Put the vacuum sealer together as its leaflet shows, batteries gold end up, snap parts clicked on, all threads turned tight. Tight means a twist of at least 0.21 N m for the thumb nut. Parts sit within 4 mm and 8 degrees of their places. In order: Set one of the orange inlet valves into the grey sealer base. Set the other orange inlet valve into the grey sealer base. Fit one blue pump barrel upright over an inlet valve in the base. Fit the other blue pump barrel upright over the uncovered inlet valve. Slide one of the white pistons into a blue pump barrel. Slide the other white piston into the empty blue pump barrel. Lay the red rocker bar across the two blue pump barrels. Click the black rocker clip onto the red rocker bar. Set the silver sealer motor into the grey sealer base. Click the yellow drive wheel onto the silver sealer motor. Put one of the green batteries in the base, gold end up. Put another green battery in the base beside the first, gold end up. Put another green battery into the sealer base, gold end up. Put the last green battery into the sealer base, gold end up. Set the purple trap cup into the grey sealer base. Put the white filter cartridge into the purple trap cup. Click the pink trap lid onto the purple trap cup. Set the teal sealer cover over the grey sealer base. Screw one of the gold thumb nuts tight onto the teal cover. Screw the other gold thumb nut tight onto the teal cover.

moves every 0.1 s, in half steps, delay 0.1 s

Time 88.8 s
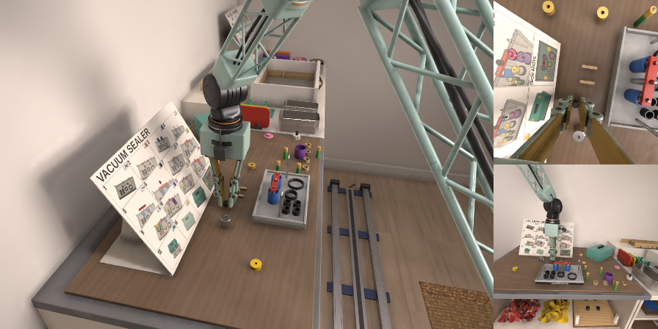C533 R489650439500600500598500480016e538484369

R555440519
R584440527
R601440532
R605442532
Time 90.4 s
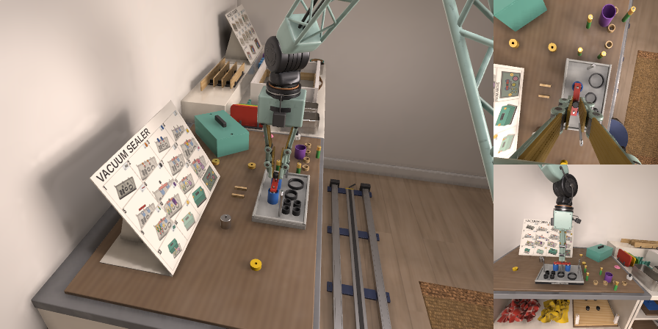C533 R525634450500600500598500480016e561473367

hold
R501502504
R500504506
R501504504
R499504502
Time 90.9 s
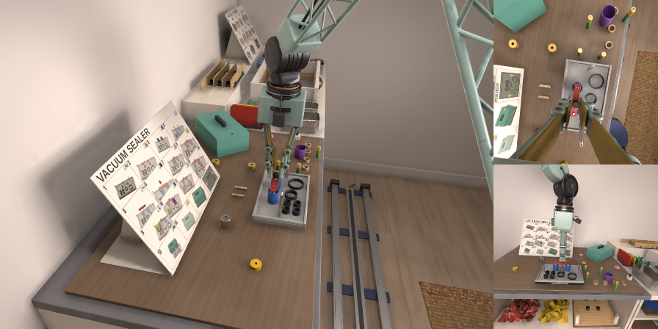C533 R525635451500600500598500480016e561474368

R500504500
R500506500
R500508500
R500510500
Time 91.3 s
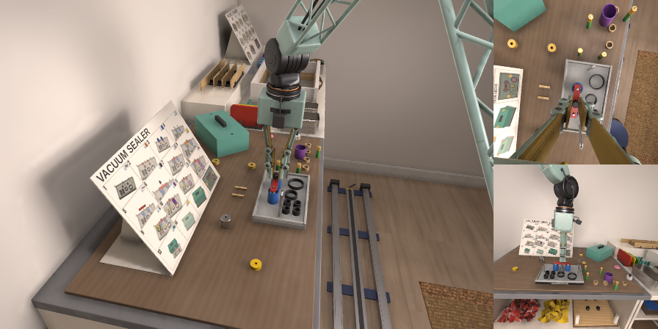C533 R526635451500600500598500480016e561474368

hold
hold
hold
R500508500
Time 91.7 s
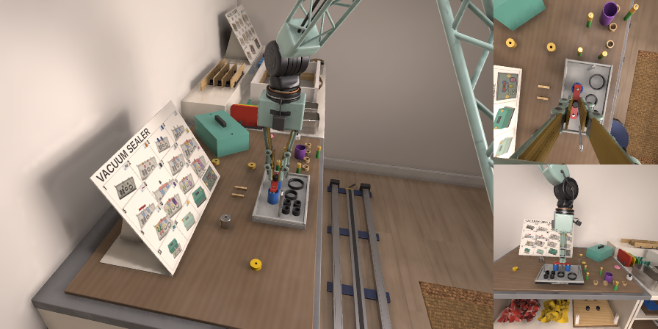C533 R526637451500600500598500480016e561475369

R500514500
R500518500
R500518500
R500524500
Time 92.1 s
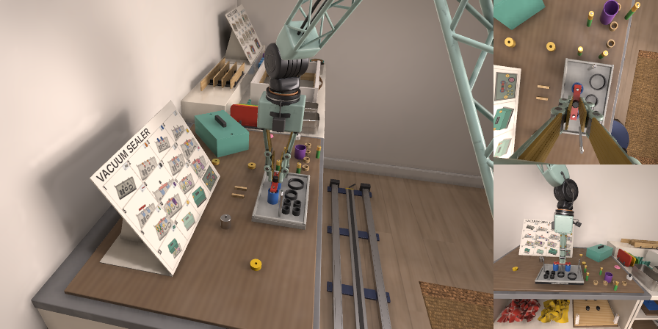C533 R525638451500600500598500480016e561475370

R500530500
hold
hold
R500516500
R500504500
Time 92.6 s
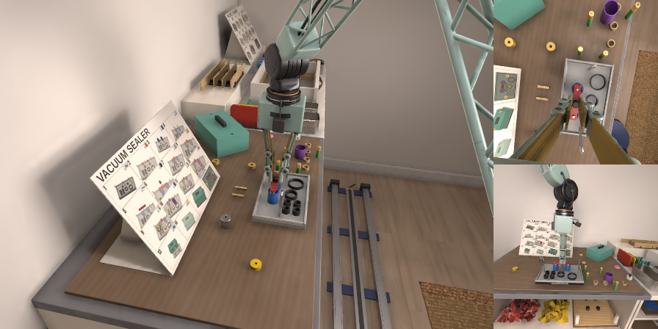C533 R525638451500600500598500480016e561476370

R500498500
R500494500
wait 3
R500496500
R500498500500500500510
hold
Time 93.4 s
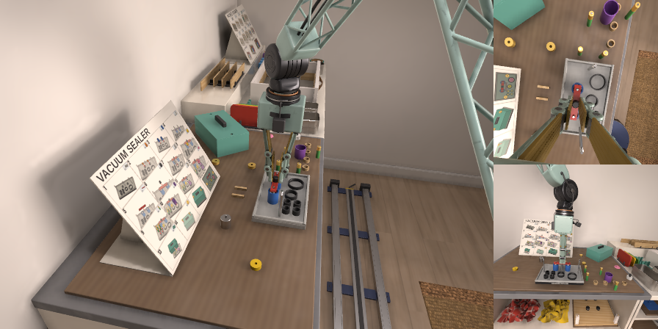C533 R525638451500600500598500480016e561475370

hold
hold
hold
hold
R500488500
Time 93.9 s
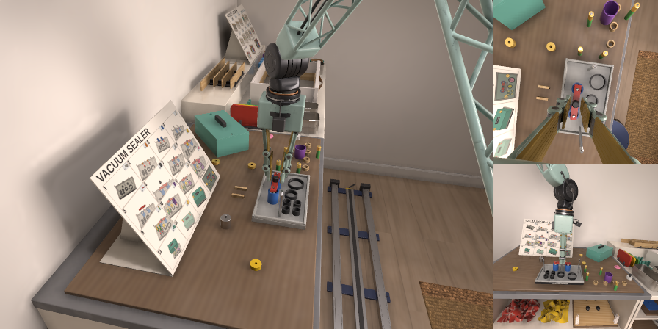C533 R525638451500600500598500480027e561475370

R500474500
R499460498500498500500
R492460493500494500519
R471472477500486500500
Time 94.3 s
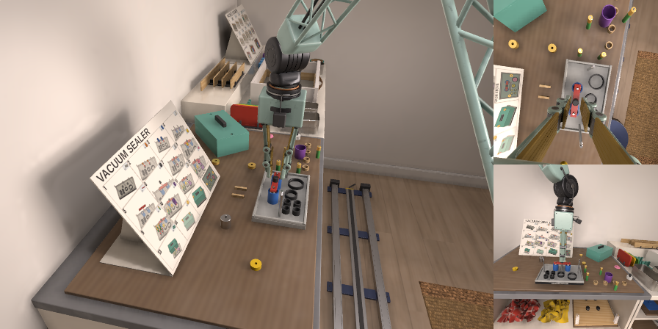C533 R525632451500600500598500481027e562472366

R450488458500478500500
R427502436501462498500
R412506424498448499500
R404512415498440499500
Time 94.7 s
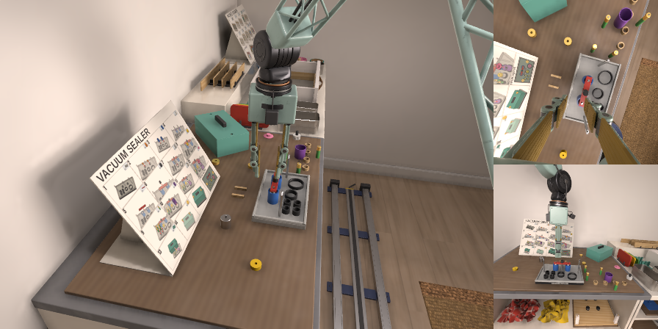C533 R516630443500600501600500497046e558470361

R406512416498438501500
R411516419498444501500
R422522433498454501500
R447532453497466503500
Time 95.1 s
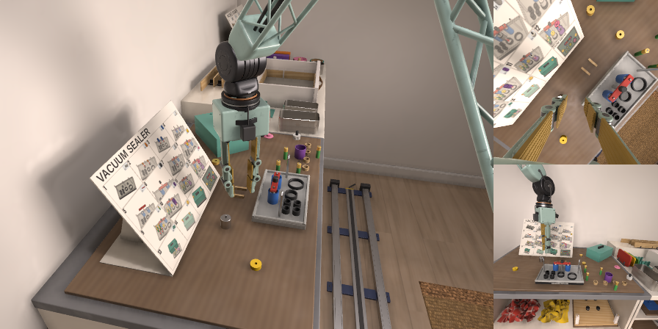C533 R497632425501600501592498539046e547470353

R471540472497478503500
R490540491497490503500
R496536499
R501522502
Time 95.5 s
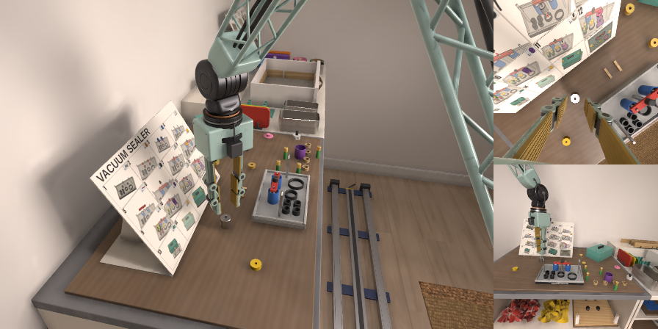C533 R489641418501600500584499555046e540473354

R502512501499500502500
hold
R500500500
hold
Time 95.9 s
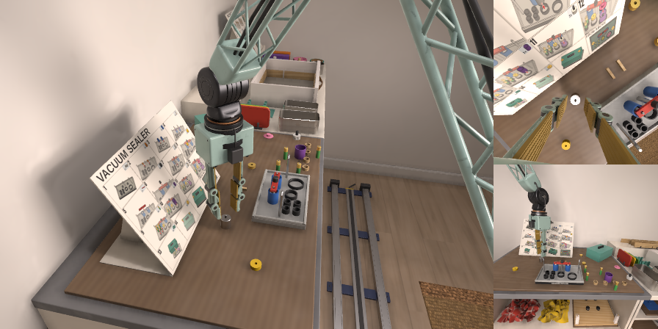C533 R489643419500600500584500555046e540473354

hold
hold
R500516500
R500532500
R498542499
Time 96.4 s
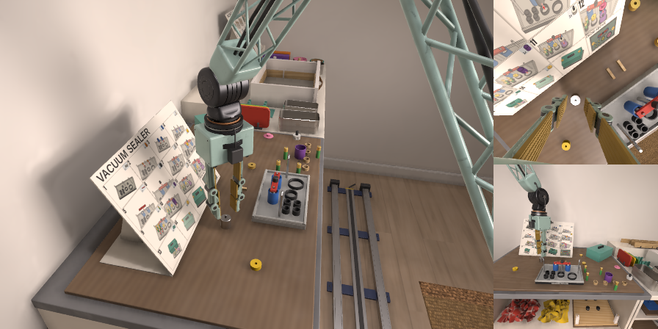C533 R489644419500600500584500555046e540474355

R499536498
R501524498
R500512500
hold
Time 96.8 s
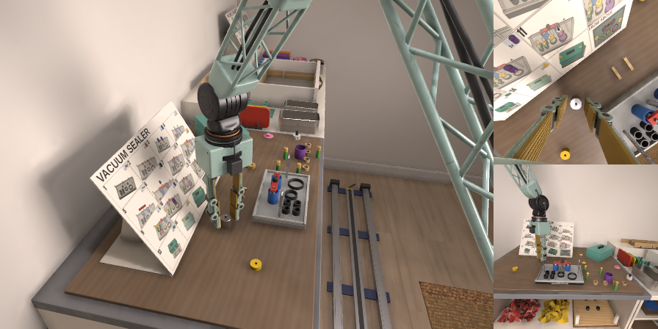C533 R489652418501600500584500555046e537478358

R500498500500500500479
hold
hold
hold
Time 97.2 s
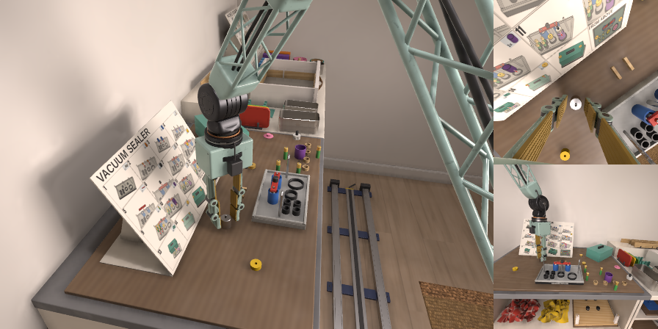C533 R489651418500600500584500555045e537477358

hold
hold
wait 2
R500488500
R500472500
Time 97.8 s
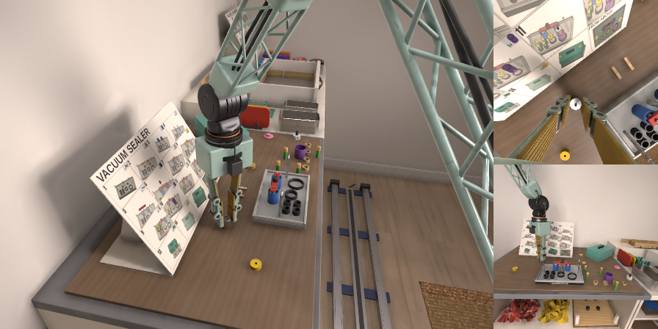C533 R489651418500600500584500555028e537477358

R500444500
R499422502
R507402504
R520400510
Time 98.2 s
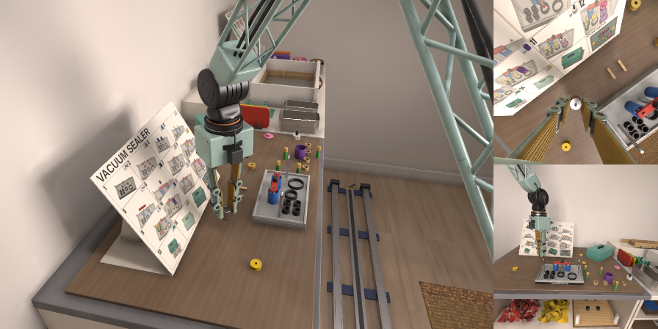C533 R489638419500600500584500555028e543470351

R544418526
R567446541
R588476554
R601492559
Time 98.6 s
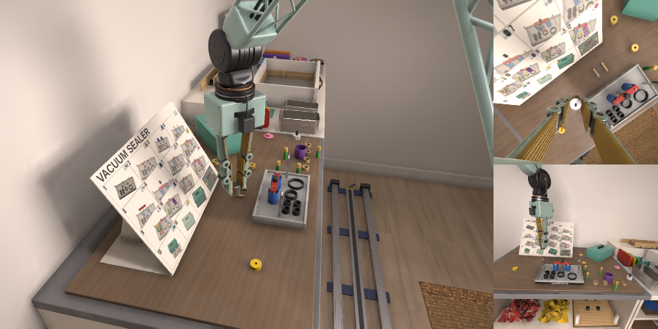C533 R499623425500600500584500555028e554466349

R607500561
R607500561
R606502563
R603508560
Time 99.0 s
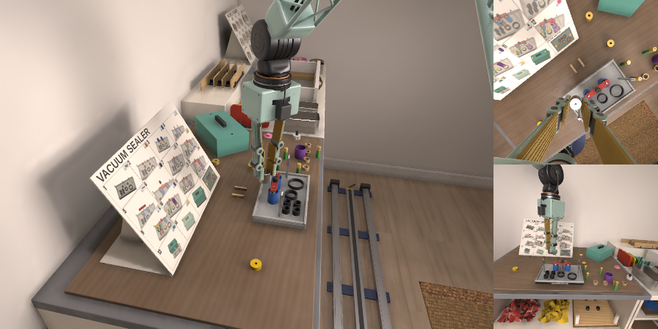C533 R521623437499600499584502555028e564466356

R587526551
R564544538
R535566521
R515574506
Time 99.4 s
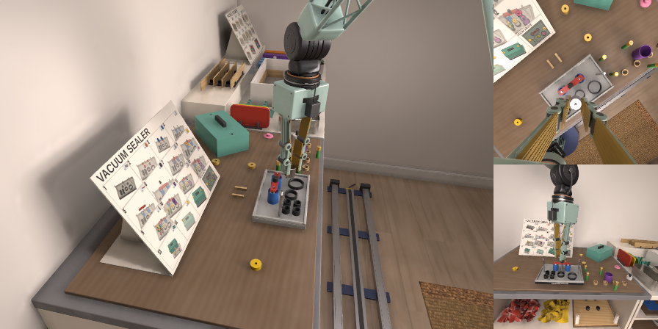C533 R537629447499600499584502555028e569470364

R502562501
R498542499
R499522498
R501516498
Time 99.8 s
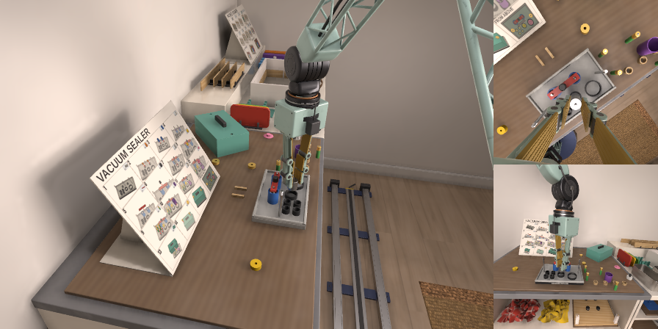C533 R538640448501600500584500555028e567473368

R500508500
R499506502
hold
hold
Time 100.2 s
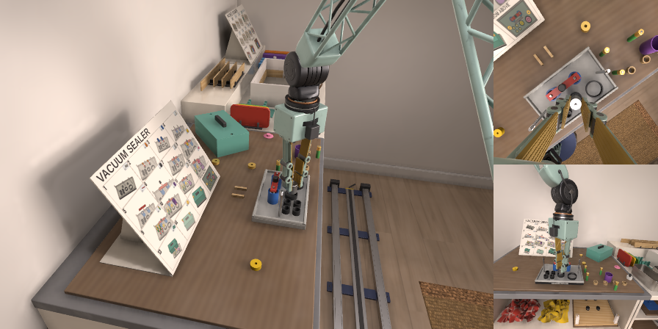C533 R538642447501600500584500555028e566474370

R501500498
hold
R500500500
hold
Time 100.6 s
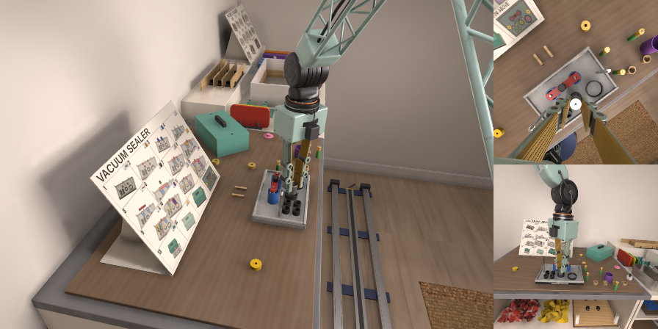C533 R538642447501600500584500555028e566474370

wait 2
R500502500
R500506500
R499506502
R499506502
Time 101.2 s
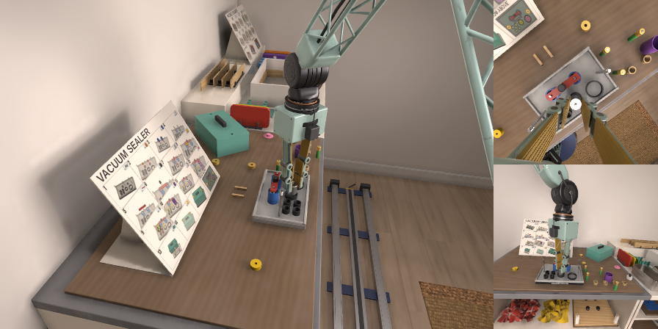C533 R538643447501600500584500555028e566474370

R500508500
R500510500
hold
hold
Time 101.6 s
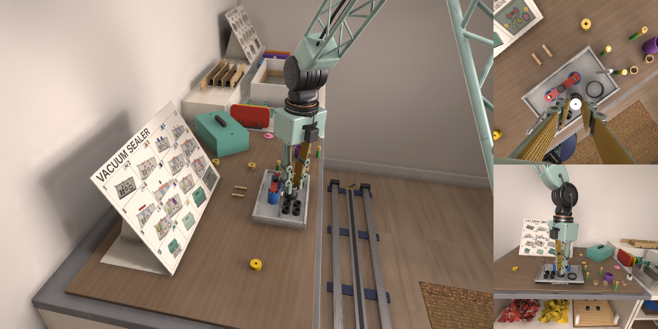C533 R538645448501600500584500555028e566475371

hold
R500506500
R500512500
R500512500
R500506500500500500510
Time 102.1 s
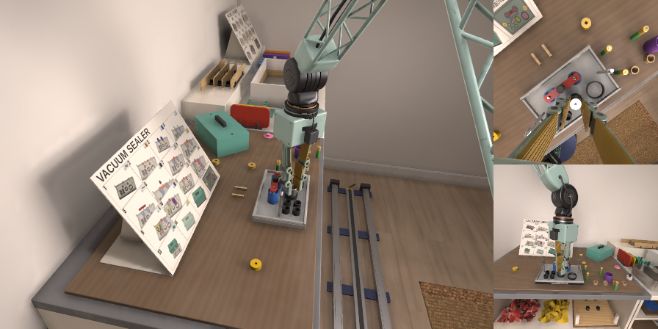C533 R538646448501600500584500555028e565476372

hold
hold
hold
hold
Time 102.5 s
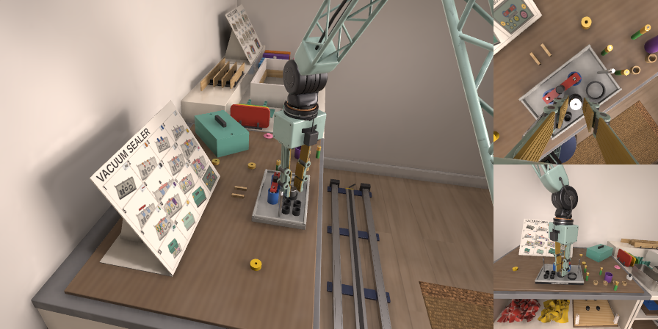C533 R538647448501600500584500555039e565476372

hold
R501488498
R500468500
R500436500
R500414500500500500505
R497406489
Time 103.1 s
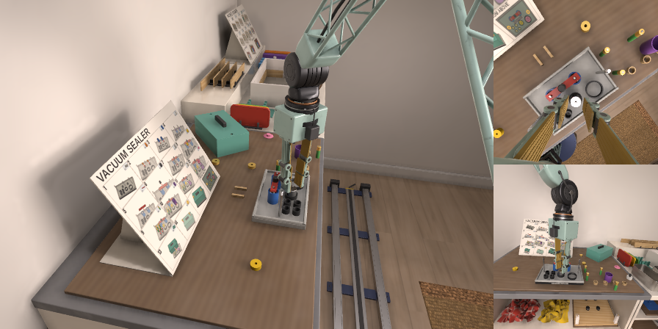C533 R538640448500600500584500555039e567473369

R489414474
R473438444
R459464413
R449486391
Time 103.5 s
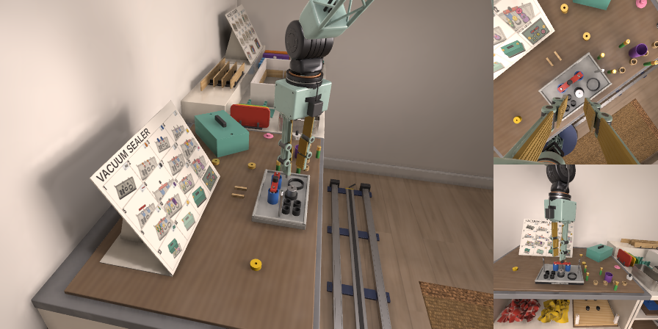C533 R535622440500600501584499555044e569463352

R447494384
R446500380
R446502380
R446500380
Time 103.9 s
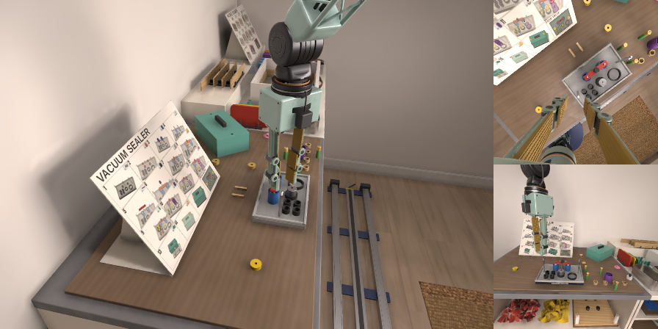C533 R524621416501600502584498555044e566457336

R446502380
R450514387495500503500
R455532401
R467564428
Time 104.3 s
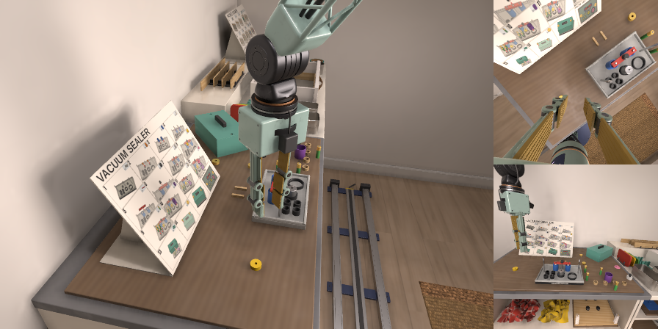C533 R513623392501600502584498555044e563453325

R480592454
R491608481
R498602493
R500576500
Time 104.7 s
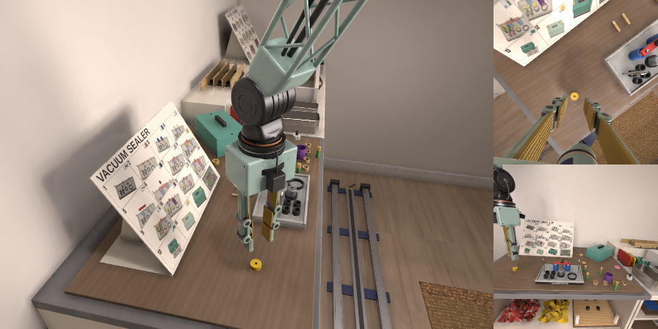C533 R509641383501600501584499555044e551460335

R502546499
R501522498
R500512500
hold
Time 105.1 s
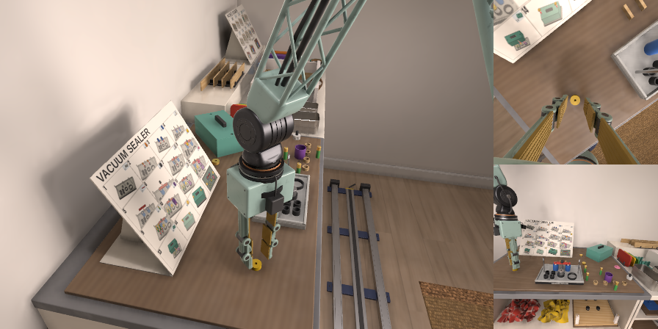C533 R509650383500600500584500555044e548463340

R500502500
hold
hold
hold
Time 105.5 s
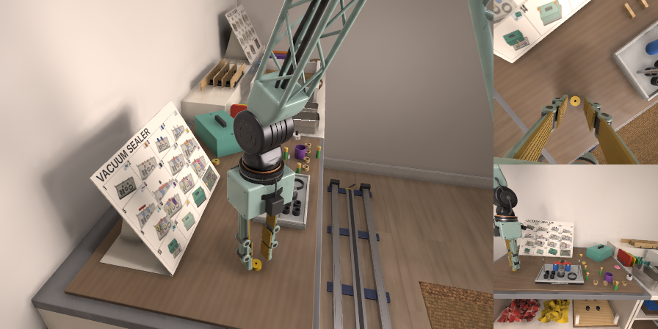C533 R510651383500600500584500555044e547463340

R498506499
R498514499
R498520499
R501520498
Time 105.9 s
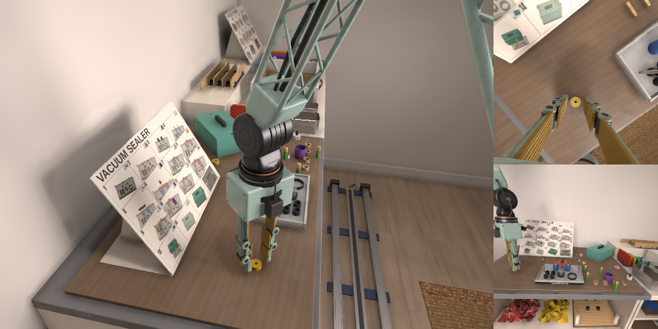C533 R509653383500600500584500555044e546465341

R501514498
R500508500
hold
R500500500500500500460
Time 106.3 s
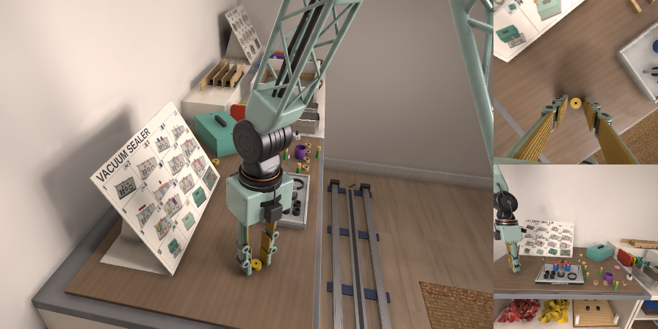C533 R509655383500600500584500555044e545466343

R500500500500500500460
R500500500500500500460
R500500500500500500468
hold
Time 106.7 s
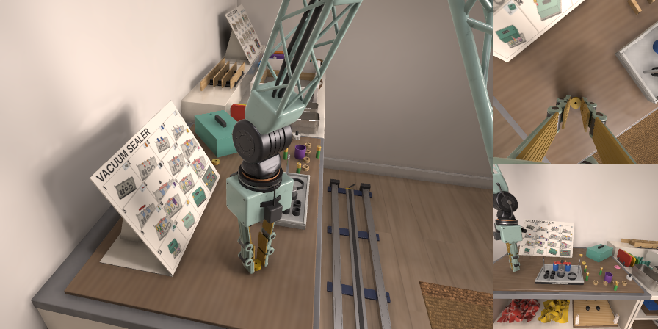C533 R509655383500600500584500555026e545466343

hold
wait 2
R500488500
R500472500
R500444500
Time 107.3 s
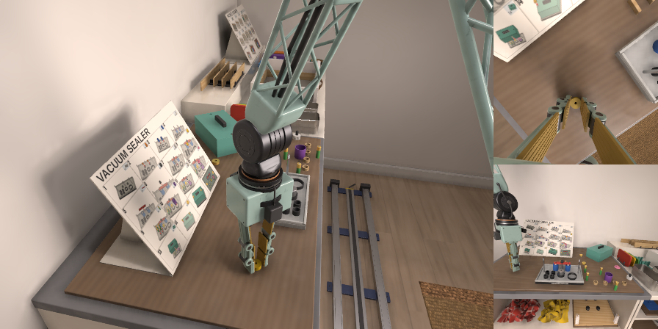C533 R509653383500600500584500555026e546464341

R500420500
R503398505
R507392512
R515408534
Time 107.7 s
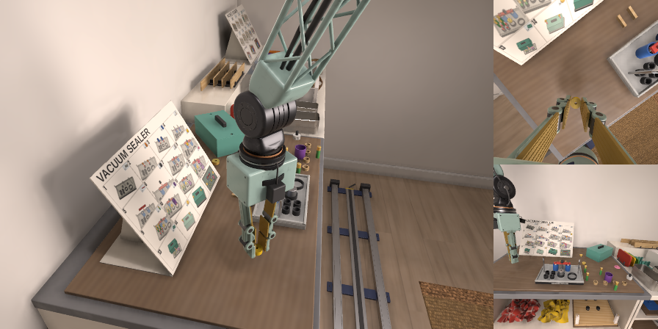C533 R509639383500600501584500555026e554458332

R526430558
R536464588
R548486606
R551500615
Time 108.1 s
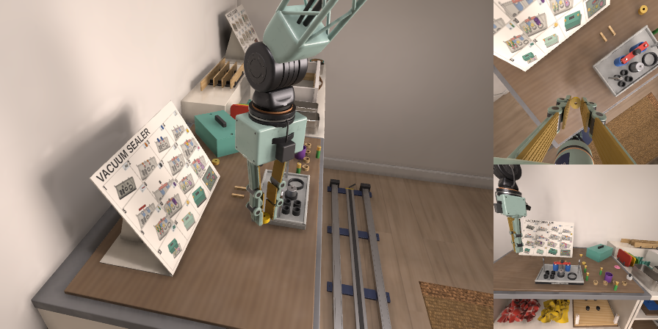C533 R515623397499600499584501555026e564455332

R553502616
R554502614
R554504614
R554504614
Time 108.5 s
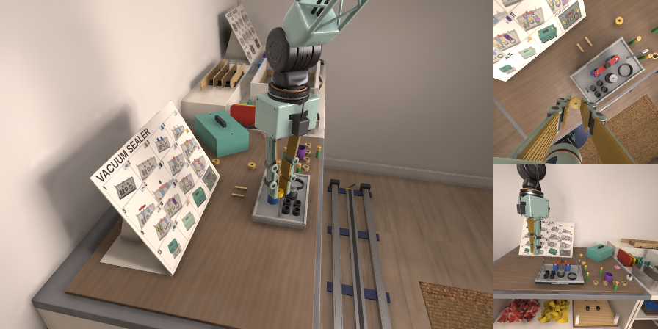C533 R526623421499600498584502555026e567460346

R550506613
R545516601
R539528587
R526548554
